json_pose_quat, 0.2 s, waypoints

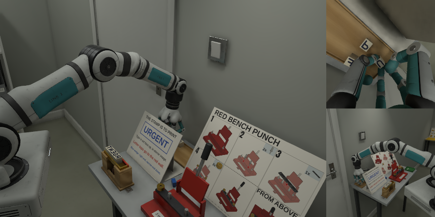R 625 353 39, -17 -1 -99, -15 99 1, 19, tips 0 -22 151, 25 -8 108, 8 13 148, -8 13 148, -24 -8 107. Base. Camera 322 -639 687, 25 86 -44, 96 -27 2
{"arm": {"position": [0.625, 0.353, 0.039], "rotation": [0.084, 0.077, -0.993, 0.000], "gripper": 0.019, "thumb": [0.000, -0.022, 0.151], "index": [0.025, -0.008, 0.108], "middle": [0.008, 0.013, 0.148], "ring": [-0.008, 0.013, 0.148], "little": [-0.024, -0.008, 0.107]}, "base": [0.000, 0.000, 0.000]}

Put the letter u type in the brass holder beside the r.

{"arm": {"position": [0.630, 0.347, 0.062], "rotation": [0.083, 0.084, -0.993, 0.000], "gripper": 0.005, "thumb": [0.000, -0.012, 0.148], "index": [0.026, -0.008, 0.108], "middle": [0.005, 0.007, 0.145], "ring": [-0.005, 0.006, 0.144], "little": [-0.025, -0.009, 0.107]}}
